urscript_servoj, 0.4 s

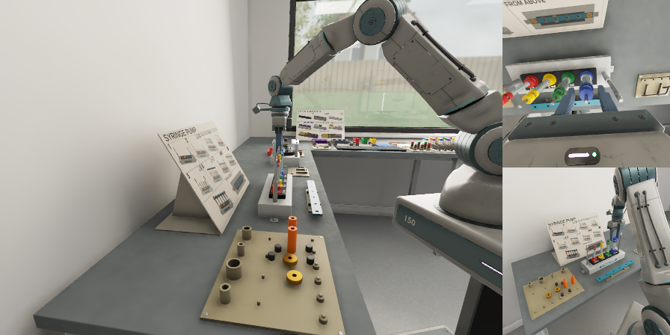R joints 32 37 -28 85 19 63 -44, 420 -439 167, -1 1 -100, -34 -94 0, 44. Torso joints 491. Camera 679 421 338, -17 -95 -26, -98 18 -1
servoj([0.5611, 0.6534, -0.4901, 1.4874, 0.3238, 1.0917, -0.7734])
rq_move(154)
set_torso([0.491])

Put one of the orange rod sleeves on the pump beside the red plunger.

servoj([0.5597, 0.6405, -0.4937, 1.4754, 0.3167, 1.1148, -0.7684])
